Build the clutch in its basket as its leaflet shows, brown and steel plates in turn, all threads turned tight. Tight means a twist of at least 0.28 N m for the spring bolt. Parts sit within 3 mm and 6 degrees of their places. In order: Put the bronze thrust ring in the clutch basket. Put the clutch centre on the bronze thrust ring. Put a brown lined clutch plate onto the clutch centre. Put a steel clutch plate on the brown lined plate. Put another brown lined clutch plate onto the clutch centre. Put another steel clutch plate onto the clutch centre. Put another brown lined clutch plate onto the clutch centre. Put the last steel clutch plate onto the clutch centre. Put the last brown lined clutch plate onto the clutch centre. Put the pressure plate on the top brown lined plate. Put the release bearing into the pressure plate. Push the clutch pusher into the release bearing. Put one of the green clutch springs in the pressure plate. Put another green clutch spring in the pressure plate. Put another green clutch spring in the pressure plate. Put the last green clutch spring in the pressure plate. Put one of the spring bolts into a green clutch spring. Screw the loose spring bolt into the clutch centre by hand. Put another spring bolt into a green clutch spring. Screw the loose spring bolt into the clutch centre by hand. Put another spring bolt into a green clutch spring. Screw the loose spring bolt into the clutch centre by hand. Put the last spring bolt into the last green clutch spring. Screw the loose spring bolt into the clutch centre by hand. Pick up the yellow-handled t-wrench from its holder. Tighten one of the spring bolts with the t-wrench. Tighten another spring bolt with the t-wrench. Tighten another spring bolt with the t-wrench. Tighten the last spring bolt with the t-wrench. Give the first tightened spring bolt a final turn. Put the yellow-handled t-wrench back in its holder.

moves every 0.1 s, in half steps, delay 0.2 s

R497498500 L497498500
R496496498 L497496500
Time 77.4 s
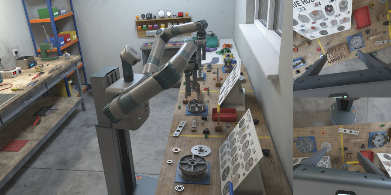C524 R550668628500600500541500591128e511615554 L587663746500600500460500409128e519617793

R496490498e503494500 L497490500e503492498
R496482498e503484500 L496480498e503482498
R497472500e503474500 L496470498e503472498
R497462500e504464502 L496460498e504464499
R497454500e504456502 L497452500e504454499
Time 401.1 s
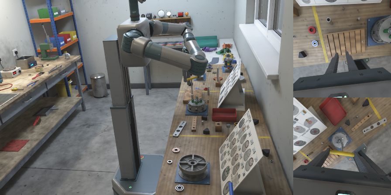C524 R563684715501600501412501453099e558630632 L565715776500600500480500402029e572622857

R499496498500482500500
R500492500500464500500
R500490500500450500500
R501492502499448498500
R502494499499446498500e506480501
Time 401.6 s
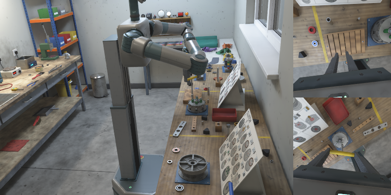C524 R563683715501600501419501442099e559630632 L565715776500600500480500402029e572622857

R503494500499446498500
R501494502500444500500
R501494502500444500500
R500494500500444500500
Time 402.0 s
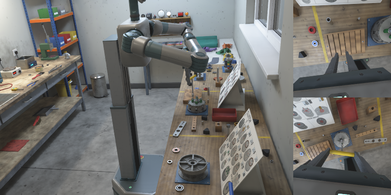C524 R564682716501600500442501419099e560626632 L565715776500600500480500402029e572622857

R502494499500446500500
R500494500500446500500
R501494502500444500500
R501494502500444500500
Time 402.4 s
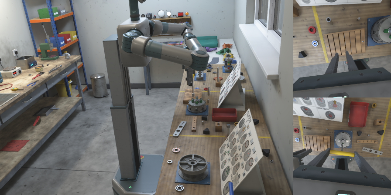C524 R564682716501600500472500404099e560624632 L565715776500600500480500402029e572622857

R501494502500444500500
R500494500500444500500
R500494500499444498500e504482499
R500496500499444498500
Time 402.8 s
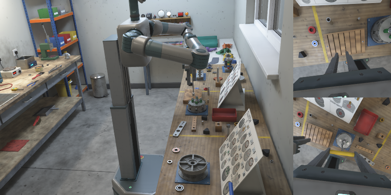C524 R565681717500600500506500400099e561622632 L565715776500600500480500402029e572622857

R501496502500444500500
R501494502500444500500
R503494500500446500500
R502494499500446500500
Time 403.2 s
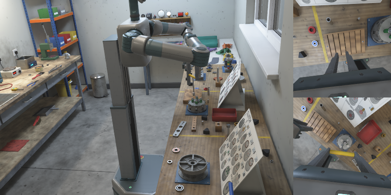C524 R566681717501600500539500408099e562619633 L565715776500600500480500402029e572622857

R500494500500444500500
R500494500500444500500
R501494502500444500500
R503494500500444500500
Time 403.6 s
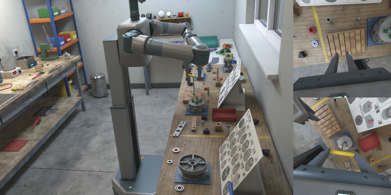C524 R566680717501600500568499426099e562617633 L565715776500600500480500402029e572622857

R503494500500440500500
R503494500499432498500
R501494502499420498500e505476504
R502492503499406498500
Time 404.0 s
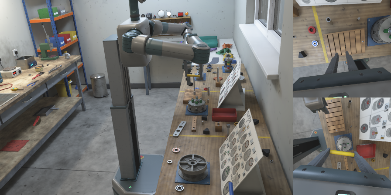C524 R567679718501600500589499454099e563615633 L565715776500600500480500402029e572622857

R505490504500396500500
R505490504500386500500
R505490504500380500500
R505492504500378500500
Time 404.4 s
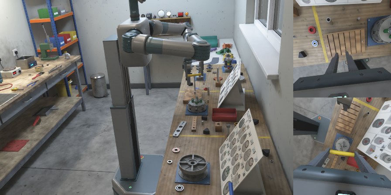C524 R568678718501600500600499509099e564611634 L565715776500600500480500402029e572622857

R507490503499376498500
R507492503497376500500
R505490504499376498500
R505492504498376501500
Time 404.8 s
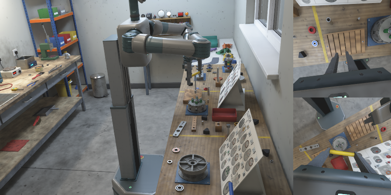C524 R570677719501600500567499574099e564608634 L565715776500600500480500402029e572622857

R505492504500376500500
R504496502500380500500
R503500500499384498500
R500504500499390498500
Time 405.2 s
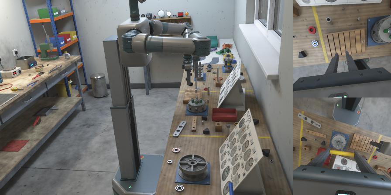C524 R571676720501600500499500600099e565605635 L565715776500600500480500402029e572622857

R500506500499398498500
R497508500500414500500
R497506500500430500500e501492502
R496506498500442500500
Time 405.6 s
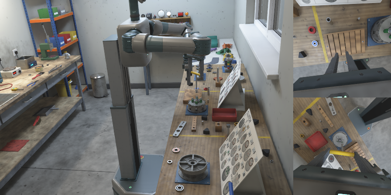C524 R572677721501600501438500579099e565604636 L565715776500600500480500402029e572622857

R499504498499450498500
R497504500500458500500
R497502500500468500500
R496500498500480500500
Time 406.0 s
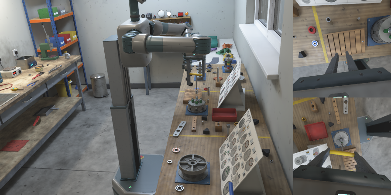C524 R572679721501600500415501552099e565603636 L565715776500600500480500402029e572622857

hold
hold
hold
hold
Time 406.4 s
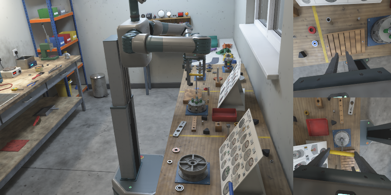C524 R572679721501600500409501542099e565603636 L565715776500600500480500402029e572622857

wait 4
R497508500
R499520498
R499526498
R499524498
R499520498
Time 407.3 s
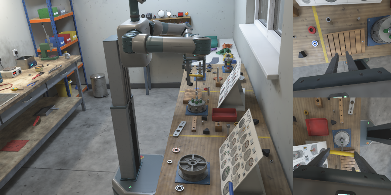C524 R572682721501600500409500542099e565604636 L565715776500600500480500402029e572622857

R496518498
hold
hold
hold
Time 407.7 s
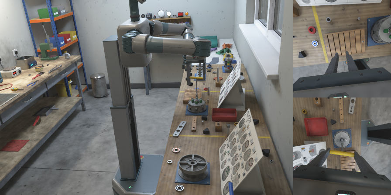C524 R572686721501600500409500542099e565607637 L565715776500600500480500402029e572622857

hold
R499498498500524500500
R499498498500552500500
R498498497500590500500
R498498497500616500500
